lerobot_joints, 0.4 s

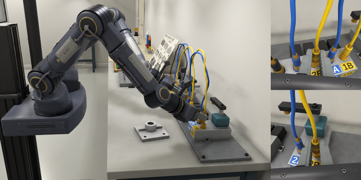R joints 20 41 -8 93 104 31 -144, 652 -336 958, 83 27 -48, 31 -95 1, 14. L joints -24 61 6 89 39 -33 -50, 648 -95 959, 84 -27 -48, -31 -95 0, 14. Torso joints 541. Base. Camera 322 -1176 1364, 9 94 -33, 100 -9 0
{"right_j1.pos": 19.8, "right_j2.pos": 40.7, "right_j3.pos": -8.0, "right_j4.pos": 92.9, "right_j5.pos": 104.4, "right_j6.pos": 30.5, "right_j7.pos": -143.8, "right_grip.pos": 13, "left_j1.pos": -24.2, "left_j2.pos": 60.8, "left_j3.pos": 5.6, "left_j4.pos": 89.0, "left_j5.pos": 39.1, "left_j6.pos": -32.9, "left_j7.pos": -50.0, "left_grip.pos": 13, "t1.pos": 540.7, "forward.pos": 0.0, "left.pos": 0.0, "turn_left.pos": 0.0}

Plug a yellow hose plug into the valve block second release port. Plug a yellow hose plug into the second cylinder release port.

{"right_j1.pos": 20.6, "right_j2.pos": 44.6, "right_j3.pos": -8.1, "right_j4.pos": 91.1, "right_j5.pos": 104.9, "right_j6.pos": 31.0, "right_j7.pos": -144.1, "right_grip.pos": 0, "left_j1.pos": -23.4, "left_j2.pos": 64.6, "left_j3.pos": 5.0, "left_j4.pos": 87.1, "left_j5.pos": 38.6, "left_j6.pos": -32.1, "left_j7.pos": -49.4, "left_grip.pos": 0, "t1.pos": 540.1, "forward.pos": 0.0, "left.pos": 0.2, "turn_left.pos": 0.0}
